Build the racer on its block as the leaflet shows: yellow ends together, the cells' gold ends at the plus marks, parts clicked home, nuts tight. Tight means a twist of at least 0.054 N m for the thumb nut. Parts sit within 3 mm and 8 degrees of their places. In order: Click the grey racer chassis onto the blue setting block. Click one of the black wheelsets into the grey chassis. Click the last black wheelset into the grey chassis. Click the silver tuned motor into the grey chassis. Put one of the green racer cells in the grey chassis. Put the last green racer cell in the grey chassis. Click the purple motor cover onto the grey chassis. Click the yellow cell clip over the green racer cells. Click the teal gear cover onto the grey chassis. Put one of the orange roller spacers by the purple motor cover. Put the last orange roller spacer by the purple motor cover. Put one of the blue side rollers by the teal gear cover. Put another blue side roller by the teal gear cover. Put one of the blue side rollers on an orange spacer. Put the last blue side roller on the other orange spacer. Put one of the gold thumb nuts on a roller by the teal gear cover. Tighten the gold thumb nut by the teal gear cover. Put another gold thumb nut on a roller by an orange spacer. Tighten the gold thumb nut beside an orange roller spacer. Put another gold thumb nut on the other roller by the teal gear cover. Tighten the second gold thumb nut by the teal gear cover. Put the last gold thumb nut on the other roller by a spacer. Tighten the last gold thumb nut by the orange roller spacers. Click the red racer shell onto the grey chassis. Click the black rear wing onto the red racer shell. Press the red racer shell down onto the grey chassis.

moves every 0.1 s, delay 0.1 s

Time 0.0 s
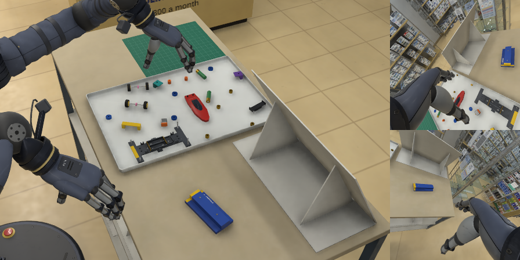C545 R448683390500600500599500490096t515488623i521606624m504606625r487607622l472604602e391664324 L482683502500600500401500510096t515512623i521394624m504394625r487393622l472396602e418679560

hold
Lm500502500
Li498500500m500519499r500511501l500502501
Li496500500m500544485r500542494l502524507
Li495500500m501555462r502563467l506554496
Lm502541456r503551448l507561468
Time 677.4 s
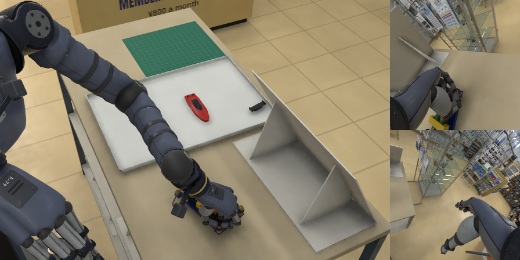C545 R453633337500600500590500457096t515488623i521606624m504606625r487607622l472604602e377615294 L516739413500600500401500512002t517466607i520443608m507455570r490458563l479460556e457699489

Lt497490496i502509496
hold
Lt500490496i500509496
Lt498498500i502502500
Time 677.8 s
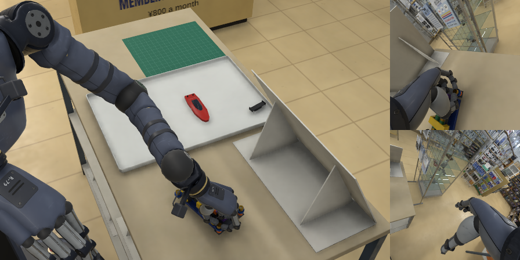C545 R453633337500600500590500457096t515488623i521606624m504606625r487607622l472604602e377615294 L516739413500600500401500512000t512464606i524445608m507455570r490458563l479460556e457699489

Lt497501500i503500500
Lt497502500i503497500
Lt499503500i502497500
Lt503503500i498496500
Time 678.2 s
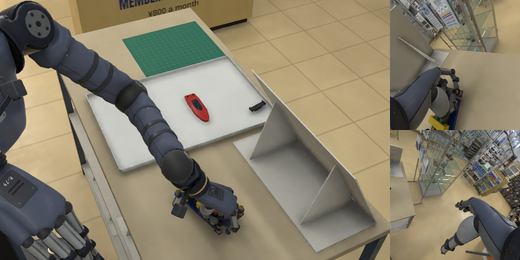C545 R453633337500600500590500457096t515488623i521606624m504606625r487607622l472604602e377615294 L516739413500600500401500512001t509465606i528443608m507455570r490458563l479460556e457699489

Lt508503500i493496500
Lt510502500i491497500
Li493499499
Lt504497499i497504499
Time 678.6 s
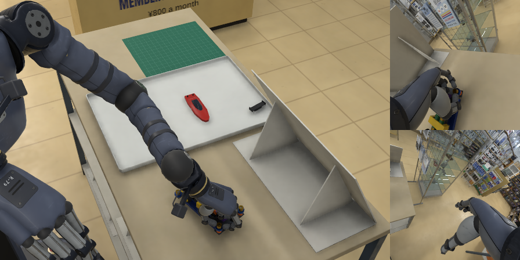C545 R453633337500600500590500457096t515488623i521606624m504606625r487607622l472604602e377615294 L516739413500600500401500512006t519468607i519439608m507455570r490458563l479460556e457699489

Lt501493498i500508498
Lt500490497i501510497
Lt498492497i501508497
hold
Lt498492496i502508496
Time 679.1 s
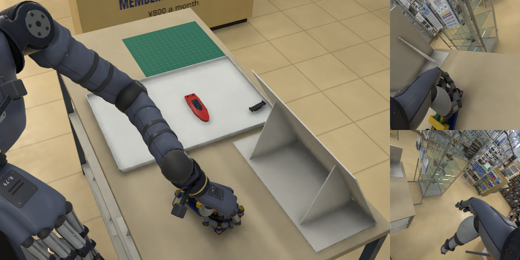C545 R453633337500600500590500457096t515488623i521606624m504606625r487607622l472604602e377615294 L516739413500600500401500512002t518466607i518443607m507455570r490458563l479460556e457699489

hold
Lt498491496i503509496
Lt498491496
Lt498490496
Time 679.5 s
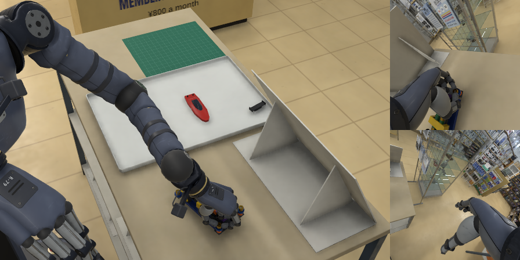C545 R453633337500600500590500457096t515488623i521606624m504606625r487607622l472604602e377615294 L516739413500600500401500512001t516465607i520443608m507455570r490458563l479460556e457699489

hold
Li499509496
Lt498500500i503501500
Lt496502500i504498500
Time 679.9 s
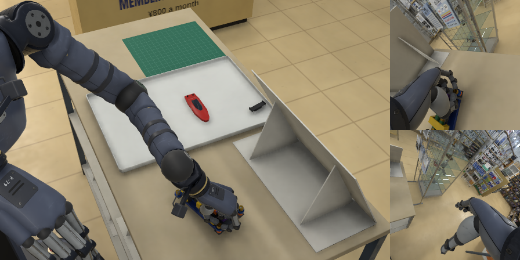C545 R453633337500600500590500457096t515488623i521606624m504606625r487607622l472604602e377615294 L516739413500600500401500512000t511463606i525446608m507455570r490458563l479460556e457699489

Lt497503500i503497500
Lt501503500i500496500
Lt506503500i495496500
Lt510503500i491496500
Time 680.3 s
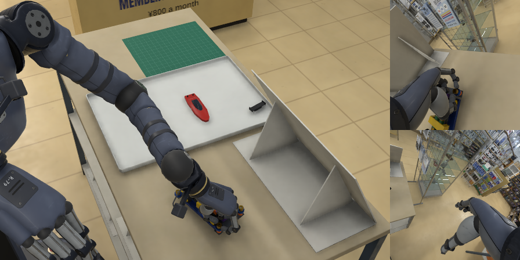C545 R453633337500600500590500457096t515488623i521606624m504606625r487607622l472604602e377615294 L516739413500600500401500512002t509466606i528443608m507455570r490458563l479460556e457699489

Lt509502500i492498500
Lt506499499i496502499
Lt502495499i499507498
Lt500491498i501510497
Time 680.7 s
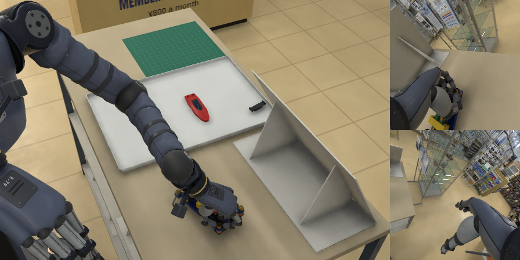C545 R453633337500600500590500457096t515488623i521606624m504606625r487607622l472604602e377615294 L516739413500600500401500512005t520468606i518440607m507455570r490458563l479460556e457699489

Lt498491498i501509497
hold
Li502508496
Lt498492496
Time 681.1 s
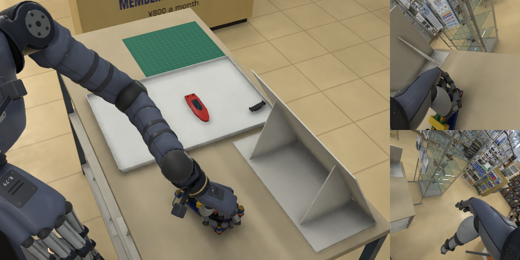C545 R453633337500600500590500457096t515488623i521606624m504606625r487607622l472604602e377615294 L516739413500600500401500512001t518466607i518443608m507455570r490458563l479460556e457699489

hold
Lt498491496i502509496
Lt498490496i502509496
hold
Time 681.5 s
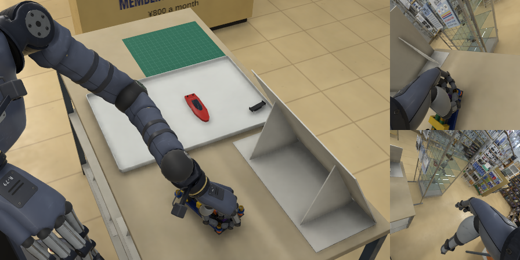C545 R453633337500600500590500457096t515488623i521606624m504606625r487607622l472604602e377615294 L516739413500600500401500512001t515465607i521443608m507455570r490458563l479460556e457699489

Lt500490496i500509496
Lt498499500i502502500
Lt497502500i503499500
Lt497503500i503497500
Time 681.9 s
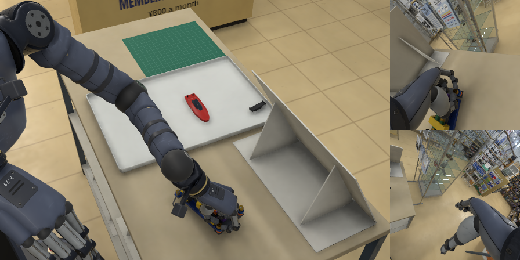C545 R453633337500600500590500457096t515488623i521606624m504606625r487607622l472604602e377615294 L516739413500600500401500512000t511463607i525445608m507455570r490458563l479460556e457699489

Lt499503499i501497499
Lt504503499i497496499
Lt509503500i493496500
Lt510502500i491497500
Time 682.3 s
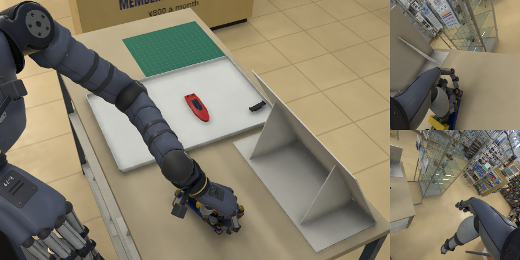C545 R453633337500600500590500457096t515488623i521606624m504606625r487607622l472604602e377615294 L516739413500600500401500512004t511467606i525441607m507455570r490458563l479460556e457699489

Lt507500500i494500500
Lt503496499i498505499
Lt501492498i501509498
Lt500491497i502510497
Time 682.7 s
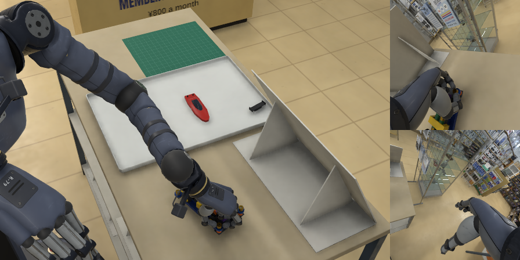C545 R453633337500600500590500457096t515488623i521606624m504606625r487607622l472604602e377615294 L516739413500600500401500512003t519467606i518442607m507455570r490458563l479460556e457699489

Lt498492498
Lt498492497i501508496
Li501508496
Lt498492496i502508496
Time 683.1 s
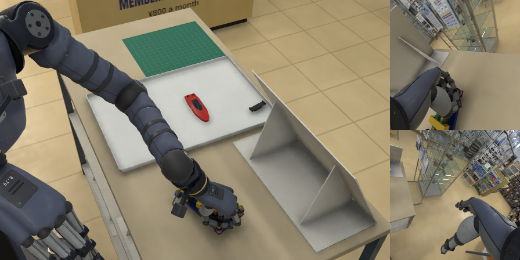C545 R453633337500600500590500457096t515488623i521606624m504606625r487607622l472604602e377615294 L516739413500600500401500512001t518466607i519443608m507455570r490458563l479460556e457699489

Lt498491496
Li502509496
Lt499490496
Li501509496
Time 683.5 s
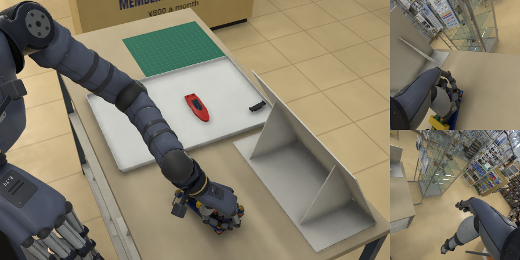C545 R453633337500600500590500457096t515488623i521606624m504606625r487607622l472604602e377615294 L516739413500600500401500512001t514465607i522444608m507455570r490458563l479460556e457699489

hold
Lt497500500i503501499
Lt496503500i503497500
Lt497503500i502496500
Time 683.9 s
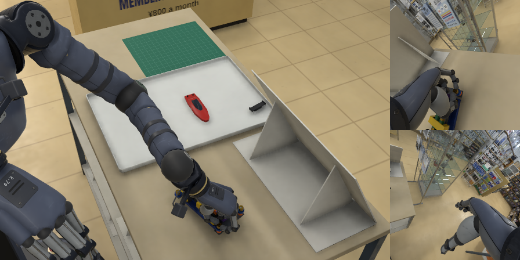C545 R453633337500600500590500457096t515488623i521606624m504606625r487607622l472604602e377615294 L516739413500600500401500512000t510463606i527445607m507455570r490458563l479460556e457699489

Lt502503500i499496500
Lt507503500i494496500
Lt510503500i491497500
Lt508501500
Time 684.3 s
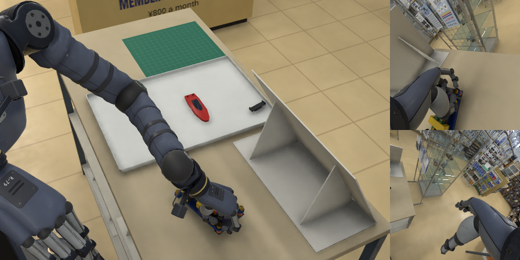C545 R453633337500600500590500457096t515488623i521606624m504606625r487607622l472604602e377615294 L516739413500600500401500512004t511467606i526441608m507455570r490458563l479460556e457699489

Lt505498499i496503499
Lt502494498i500508498
Lt500491497i501510497
Lt499492497i502509497
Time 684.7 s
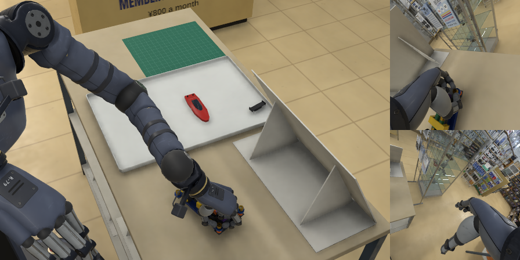C545 R453633337500600500590500457096t515488623i521606624m504606625r487607622l472604602e377615294 L516739413500600500401500512002t519466606i519443607m507455570r490458563l479460556e457699489

Li501508497
Lt498492497
Li501508496
Lt498491497i503508496
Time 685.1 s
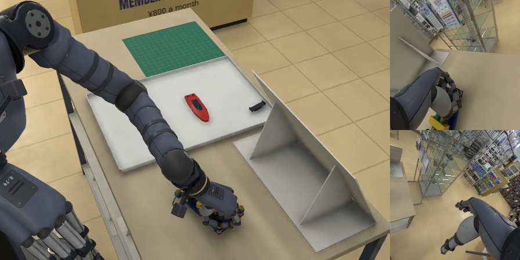C545 R453633337500600500590500457096t515488623i521606624m504606625r487607622l472604602e377615294 L516739413500600500401500512002t517466607i518443608m507455570r490458563l479460556e457699489

hold
Lt498490496i502509496
hold
Lt500490496
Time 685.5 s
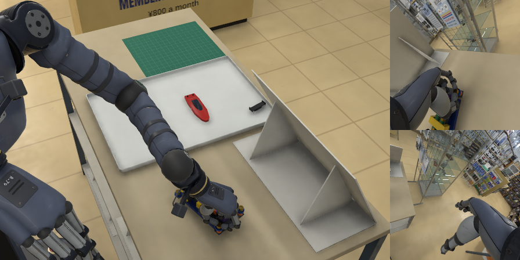C545 R453633337500600500590500457096t515488623i521606624m504606625r487607622l472604602e377615294 L516739413500600500401500512000t513464607i524444608m507455570r490458563l479460556e457699489

Lt498500500i502501500
Lt497502500i504499500
Li504497500
Lt501503499i501497499
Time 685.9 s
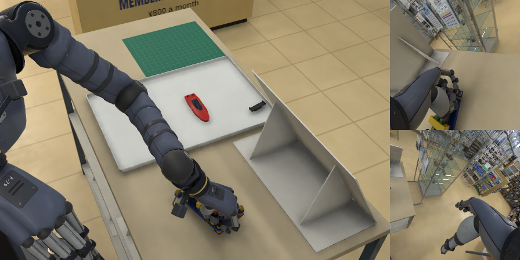C545 R453633337500600500590500457096t515488623i521606624m504606625r487607622l472604602e377615294 L516739413500600500401500512000t509464607i527444608m507455570r490458563l479460556e457699489

Lt505503500i496496500
Lt509503500i492496500
Lt509502500i491497500
Lt506500499i494501499
